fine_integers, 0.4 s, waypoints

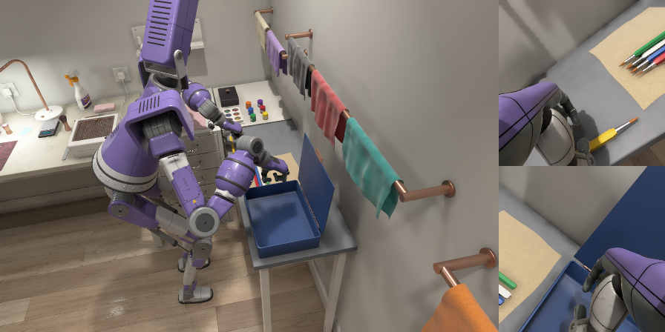R 424 -188 838, -9 0 -100, 99 9 -9, 11, tips 17 28 107, 17 65 108, 7 44 74, -10 41 65. L 318 201 746, -3 0 -100, -100 -1 3, 13, tips 17 -28 106, 17 -66 107, 6 -44 74, -10 -40 66. Base. Camera 232 -1137 1757, 8 75 -65, 99 -16 -6
42437,-18819,83755,-20707,-22763,952,1140,1714,2814,10670,1737,6540,10810,657,4367,7398,-1020,4054,6550,31761,20089,74622,22212,-21893,-358,1255,1748,-2753,10625,1735,-6641,10738,647,-4375,7388,-1023,-4012,6558,0,0,0

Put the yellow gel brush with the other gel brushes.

42443,-18816,83762,-20712,-22766,965,1130,1708,2834,10668,1734,6518,10809,655,4401,7326,-1022,4055,6506,30694,21651,74038,22394,-21945,-17,1231,1747,-2768,10627,1733,-6644,10732,647,-4317,7249,-1022,-3991,6487,2,-9,0
